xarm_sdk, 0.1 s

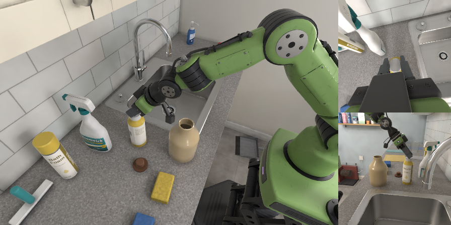R 609 112 193, 64 0 -76, -1 -100 -1, 32. Camera 319 470 656, 27 -63 -73, -90 -43 4
arm.set_servo_cartesian([608.7, 111.8, 192.7, -179.6, -40.2, -0.7])
arm.set_gripper_position(287)

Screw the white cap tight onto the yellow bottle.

arm.set_servo_cartesian([608.0, 111.0, 171.6, -180.2, -38.0, -8.4])
